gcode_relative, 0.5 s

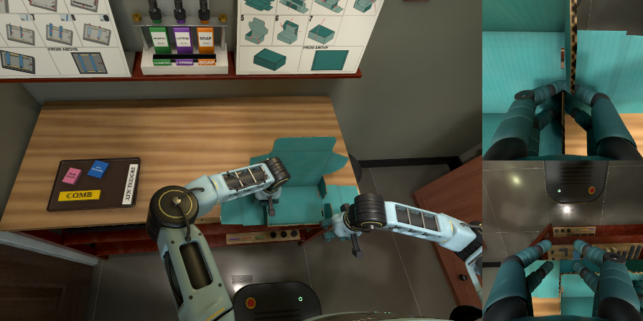R 326 -102 845, 0 0 -100, 1 100 0, 30, tips 19 -23 131, 19 23 131, -19 23 131, -19 -23 131. L 464 100 796, 3 0 -100, 1 100 0, 0, tips 18 6 130, 19 -4 129, -19 -5 130, -19 8 130. Base. Camera 170 249 1637, 47 -9 -88, -7 -100 6

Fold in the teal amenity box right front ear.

T1 G91 G1 X89.9 Y-5.1 Z28.8 A0.0 B0.0 C0.0 S30.7
